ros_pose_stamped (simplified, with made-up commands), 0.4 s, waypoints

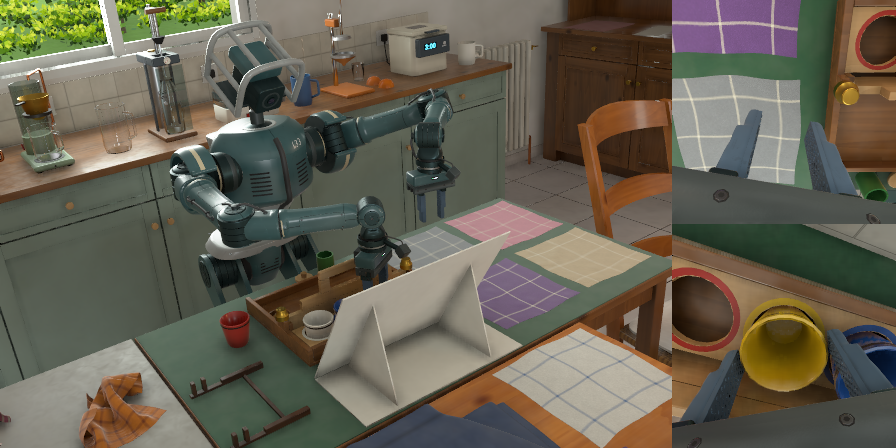R 532 1 75, 0 0 -100, 50 -87 0, 74. L 477 226 190, 0 0 -100, -25 -97 0, 39. Base. Camera 1704 -822 901, -78 48 -41, 56 82 -9
right_pose: {position: {x: 0.5319, y: 0.0013, z: 0.0755}, orientation: {x: -0.966, y: -0.259, z: -0.001, w: 0.001}}
right_gripper: {position: 0.0740}
left_pose: {position: {x: 0.4770, y: 0.2262, z: 0.1899}, orientation: {x: 0.992, y: -0.125, z: -0.002, w: 0.000}}
left_gripper: {position: 0.0393}
base: {forward: 0.0000, left: 0.0000, turn_left: 0.000}

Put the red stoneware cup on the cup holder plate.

right_pose: {position: {x: 0.5318, y: 0.0012, z: 0.1226}, orientation: {x: -0.966, y: -0.260, z: -0.001, w: 0.000}}
left_pose: {position: {x: 0.4769, y: 0.2263, z: 0.1901}, orientation: {x: 0.992, y: -0.125, z: -0.002, w: 0.001}}
base: {forward: 0.0001, left: -0.0001, turn_left: 0.000}
